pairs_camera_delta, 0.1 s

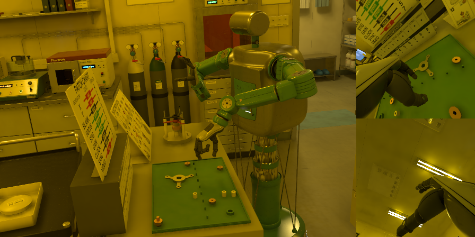R 7 -264 1938, -88 -16 -45, 26 -95 -16, 96, tips 15 -12 123, 21 106 124, 4 106 125. L 116 148 1445, 8 95 31, 92 -19 34, 31, tips 14 -15 124, 15 -78 125, 7 -44 74. Base. Camera 702, -8 -95 -31

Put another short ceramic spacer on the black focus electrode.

R: position x=+0 y=+0 z=+0 thumb thumb_x=+0 thumb_y=+0 thumb_z=+0 index index_x=+0 index_y=+0 index_z=+0 middle middle_x=+0 middle_y=+0 middle_z=+0 | L: position x=+14 y=+26 z=-45 rotation rx=-0.7 ry=-4.8 rz=-1.2 grip=-1 thumb thumb_x=+0 thumb_y=+0 thumb_z=+0 index index_x=+0 index_y=+0 index_z=+0 middle middle_x=+0 middle_y=+0 middle_z=+0 | base forward=+0 left=+0 turn_left=+0.0
